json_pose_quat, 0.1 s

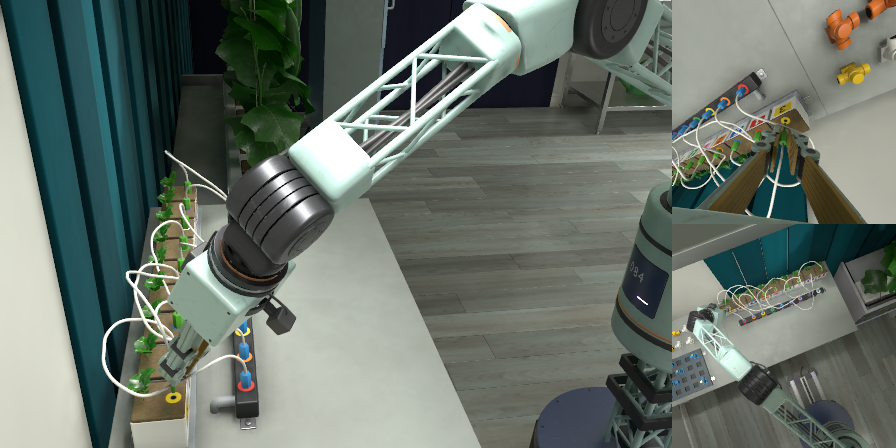R 1087 335 972, 39 -33 -86, 64 77 -1, 15. Base. Camera 1007 1041 1583, -16 -86 -49, -99 16 4
{"arm": {"position": [1.087, 0.335, 0.972], "rotation": [0.245, 0.326, 0.908, -0.092], "gripper": 0.015}, "base": [0.000, 0.000, 0.000]}

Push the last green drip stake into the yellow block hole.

{"arm": {"position": [1.087, 0.335, 0.964], "gripper": 0.000}}
